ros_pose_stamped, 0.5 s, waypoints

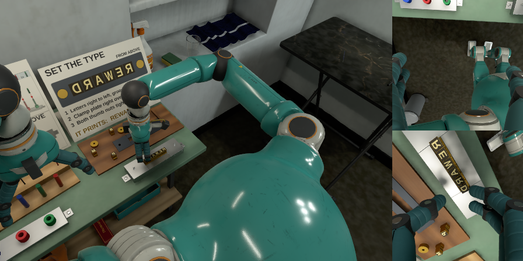R 417 27 832, -5 -1 -100, -88 48 4, 30, tips 0 -24 146, 12 23 147, -12 23 146. L 288 293 1080, 0 0 -100, 0 -100 0, 126, tips 0 75 145, 12 -74 147, -12 -74 147. Base. Camera -25 274 1540, 44 -47 -76, -64 -76 10
right_pose: {position: {x: 0.4168, y: 0.0267, z: 0.8324}, orientation: {x: 0.509, y: -0.860, z: -0.009, w: 0.022}}
right_gripper: {position: 0.0299}
right_thumb: {thumb_x: 0.0000, thumb_y: -0.0242, thumb_z: 0.1457}
right_index: {index_x: 0.0115, index_y: 0.0229, index_z: 0.1466}
right_middle: {middle_x: -0.0115, middle_y: 0.0227, middle_z: 0.1465}
left_pose: {position: {x: 0.2881, y: 0.2929, z: 1.0805}, orientation: {x: 1.000, y: 0.001, z: 0.000, w: 0.000}}
left_gripper: {position: 0.1261}
left_thumb: {thumb_x: 0.0000, thumb_y: 0.0751, thumb_z: 0.1454}
left_index: {index_x: 0.0115, index_y: -0.0741, index_z: 0.1465}
left_middle: {middle_x: -0.0115, middle_y: -0.0741, middle_z: 0.1465}
base: {forward: 0.0000, left: 0.0000, turn_left: 0.000}

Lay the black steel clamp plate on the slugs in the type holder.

right_pose: {position: {x: 0.5067, y: -0.0201, z: 0.8250}, orientation: {x: 0.700, y: -0.705, z: 0.087, w: -0.081}}
right_gripper: {position: 0.0361}
right_thumb: {thumb_x: 0.0000, thumb_y: -0.0264, thumb_z: 0.1456}
right_index: {index_x: 0.0115, index_y: 0.0263, index_z: 0.1465}
right_middle: {middle_x: -0.0115, middle_y: 0.0260, middle_z: 0.1464}
left_pose: {position: {x: 0.2881, y: 0.2927, z: 1.0807}, orientation: {x: 1.000, y: 0.001, z: 0.000, w: 0.000}}
base: {forward: -0.0001, left: 0.0002, turn_left: 0.000}
